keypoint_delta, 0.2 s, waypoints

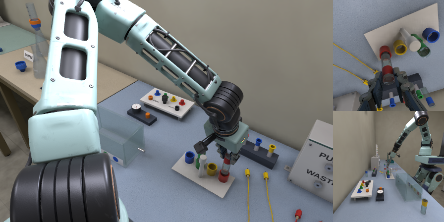R 199 559 500, 26 92 29, -73 0 68, 23. Base. Camera 1443, 1 62 79, 100 -2 0

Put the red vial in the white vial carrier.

R500504500497500503503500497 B500500500
